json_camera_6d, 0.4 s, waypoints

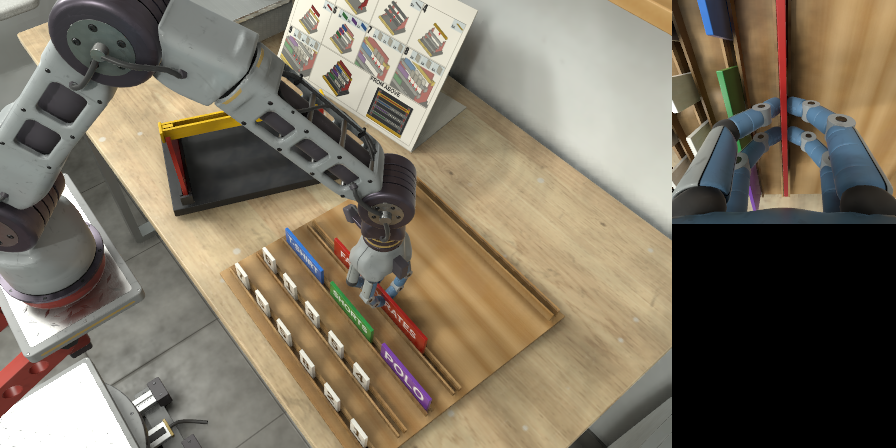R 69 107 979, 0 60 80, 81 -48 35, 1, tips 18 -8 147, 18 9 147, -18 9 146, -18 -8 147. Base. Camera 900, 0 -60 -80
{"arm": {"position": [0.069, 0.107, 0.979], "rotation": [-0.591, -0.645, 0.485, 0.806, -0.476, 0.351], "gripper": 0.001, "thumb": [0.018, -0.008, 0.147], "index": [0.018, 0.009, 0.147], "middle": [-0.018, 0.009, 0.146], "ring": [-0.018, -0.008, 0.147]}, "base": [0.000, 0.000, 0.000]}

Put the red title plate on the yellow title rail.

{"arm": {"position": [0.069, 0.101, 0.970], "rotation": [-0.584, -0.649, 0.487, 0.812, -0.471, 0.346], "gripper": 0.000, "thumb": [0.018, 0.010, 0.137], "index": [0.018, -0.017, 0.132], "middle": [-0.018, -0.015, 0.133], "ring": [-0.018, 0.017, 0.132]}, "base": [0.000, 0.000, 0.000]}
